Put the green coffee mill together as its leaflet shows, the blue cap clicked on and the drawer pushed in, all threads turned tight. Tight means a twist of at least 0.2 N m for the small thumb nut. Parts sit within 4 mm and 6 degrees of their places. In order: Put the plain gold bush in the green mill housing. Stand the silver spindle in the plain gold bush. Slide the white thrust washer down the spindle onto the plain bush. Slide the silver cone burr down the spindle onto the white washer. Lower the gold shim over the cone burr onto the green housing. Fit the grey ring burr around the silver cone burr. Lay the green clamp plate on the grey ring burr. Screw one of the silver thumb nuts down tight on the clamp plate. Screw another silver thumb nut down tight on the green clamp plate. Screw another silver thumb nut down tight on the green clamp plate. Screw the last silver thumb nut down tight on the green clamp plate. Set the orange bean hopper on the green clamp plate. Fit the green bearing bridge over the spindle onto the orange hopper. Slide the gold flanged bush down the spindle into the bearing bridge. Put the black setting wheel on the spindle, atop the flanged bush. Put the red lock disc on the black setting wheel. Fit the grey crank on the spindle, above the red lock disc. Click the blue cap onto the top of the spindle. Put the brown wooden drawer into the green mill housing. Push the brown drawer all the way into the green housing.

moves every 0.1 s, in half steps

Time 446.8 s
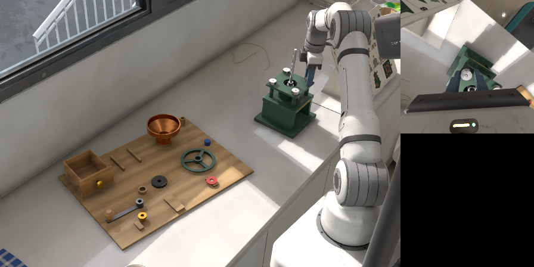C539 R596764652498600499509500400033e596667567

R500500500502384501500
R500498500502386501500
R500498500502386501500
R500500500502384501500
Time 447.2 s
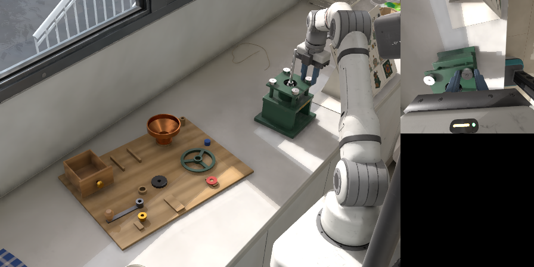C539 R596764652498600499580501439033e596667567

R500500500502392501467
R500500500502430501500
hold
hold
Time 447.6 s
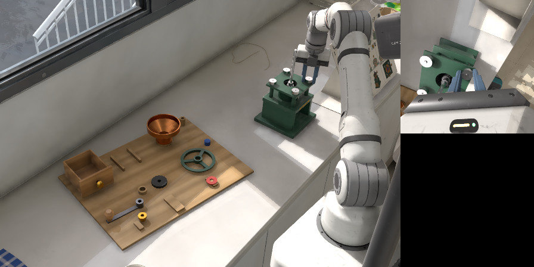C539 R596764651499600500597501477025e596667567

R498500499499500502500
hold
hold
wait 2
R497500501500546500500
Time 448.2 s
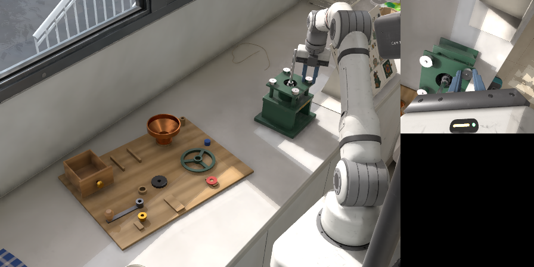C539 R596764651498600499597502477025e596667567

R497500501500594500500
R500500500498614499500
R500500500498616499500
R500500500496616498500
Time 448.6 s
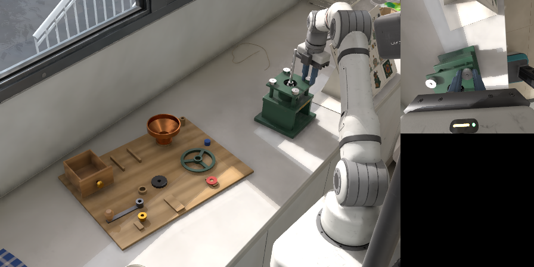C539 R596764652498600500557501418025e597666567

R501500498496616498500
R501500498496616498500
R502500496496616498500
R502500496496614500500
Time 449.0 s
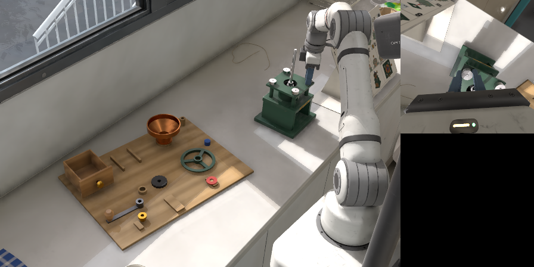C539 R595764652498600501477500403025e596666567

R502500496496614500500
R500500496496616500500
R501500494496616500500
R501500494496616500500
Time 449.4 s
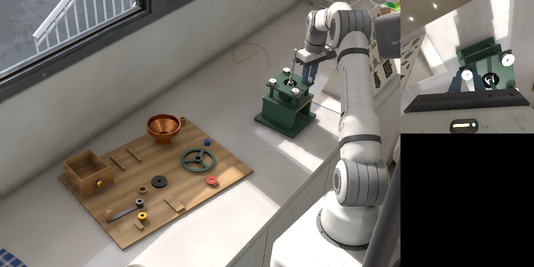C539 R596764652499600501412499452025e596666567

R499500493495616502500
R499500493495616502500
R498500492497614501500
R497500494497614501500
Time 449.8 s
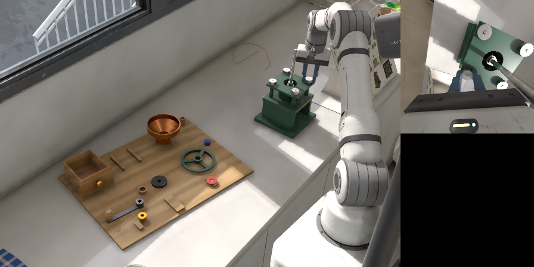C539 R596764652499600501405499533025e596667567

R497500494497616501500
R497500494496616500500
R495500493496616500500
R494500494497616501500
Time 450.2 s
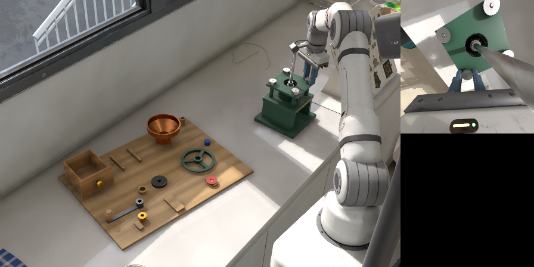C539 R596764652499600500461499592025e597667567

R494500494497614501500
R495500497497614501500
R495500497496616503500
R495500497496616503500
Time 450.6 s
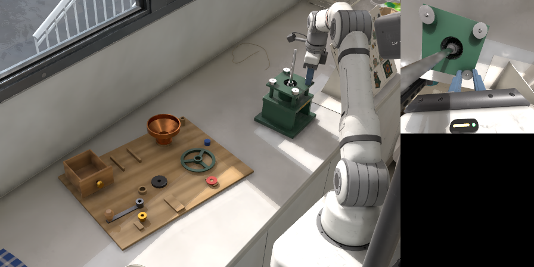C539 R596764652499600501542500591025e597666567

R495500497497616501500
R494500499496614500500
R496500500497600501510
R496500500499522502508
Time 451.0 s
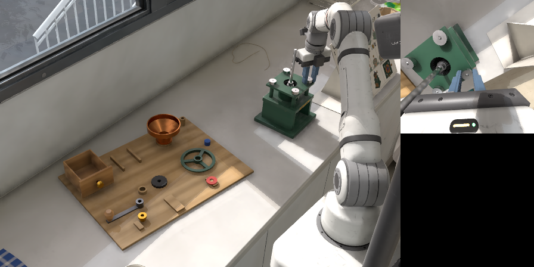C539 R596764652499600500594501533025e596667567

R496500500501438503500
R500500500502394501500
R503500499502386501500
R500498500502386501500
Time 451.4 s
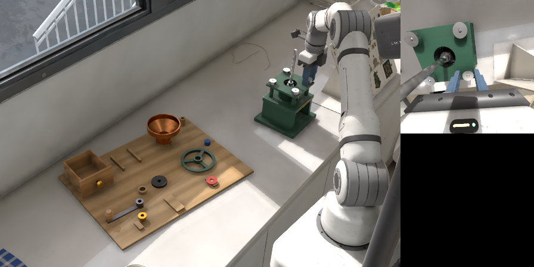C539 R596765652498600500559501581033e596667567

R500500500502386501500
R500500500502384501500
R500500500502384501500
R500498500502386501500
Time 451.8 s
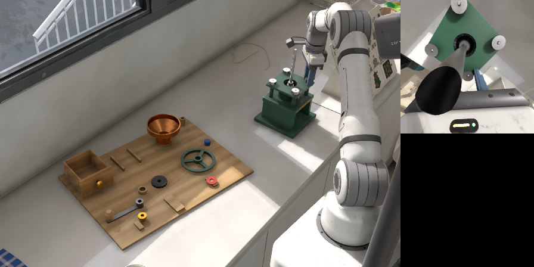C539 R596764652498600500480500598033e596667567

R500500500502386501500
R501500498502384501500
R500500500502384501500
R500498500502386501500
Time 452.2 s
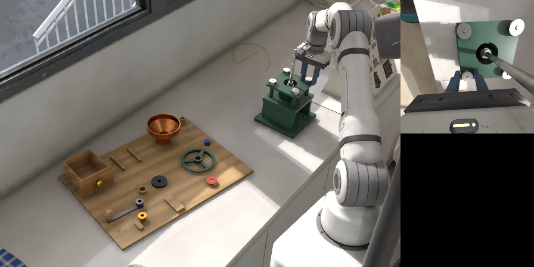C539 R596765652498600500414498551033e597667567

R500500500502386501500
R500500500502386501500
R500500500502384501500
R500500500503384499500
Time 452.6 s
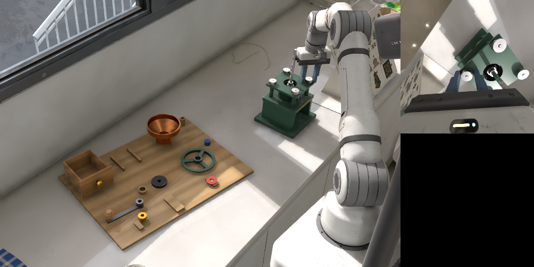C539 R596764652498600500404497471033e597667567

R500500500503386499500
R500498500502386501500
R500498500502386501500
R501500498502384501500
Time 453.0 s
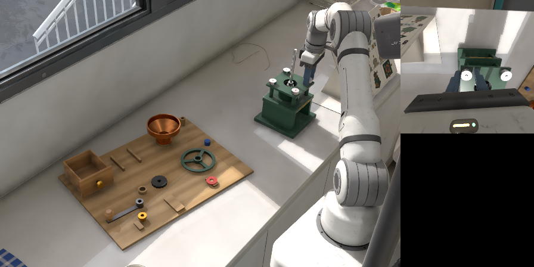C539 R596764652498600500457499410033e597667567

R501500498502384501500
R500500500502386501500
R500500500502386501500
R500500500502386501500
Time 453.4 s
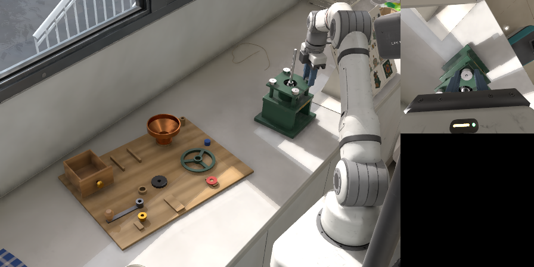C539 R596765652498600499538500407033e596667567

R500500500502392501467
R500500500502430501500
R500500500502472501500
hold
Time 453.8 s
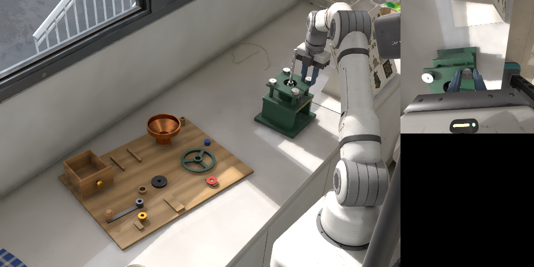C539 R596765652498600500579501439026e597667567

R500498500500500500500
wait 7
R500496500
hold
hold
R500494500500546500500
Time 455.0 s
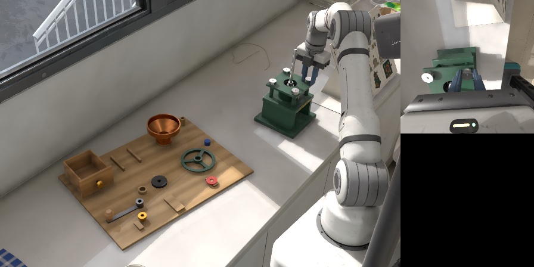C539 R596765652498600500579501439025e597667567

R500494500498592499500
R500492500498614499500
R500492500498614499500
R501492498496616498500
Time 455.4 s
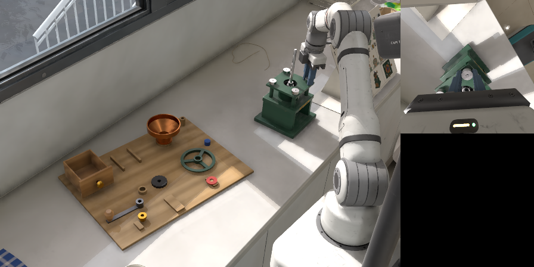C539 R595765652498600500517501402025e596666567

R501492498496616498500
R502492496496614498500
R502492496498614499500
R500492496496616498500
